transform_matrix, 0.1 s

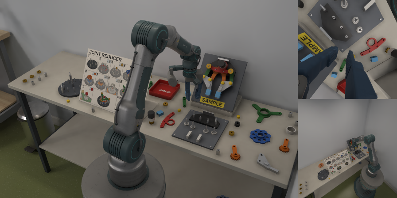R 541 60 967, -1 -2 -100, -71 71 -1, 27. Base. Camera -535 -681 1911, 59 56 -59, 66 -75 -5
matrix: -0.705 -0.709 -0.011 0.541 -0.709 0.705 -0.025 0.060 0.026 -0.009 -1.000 0.967; gripper: 0.027
base: 0.000 0.000 0.000

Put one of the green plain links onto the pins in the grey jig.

matrix: -0.745 -0.665 -0.052 0.578 -0.663 0.747 -0.048 0.120 0.071 -0.002 -0.997 0.967
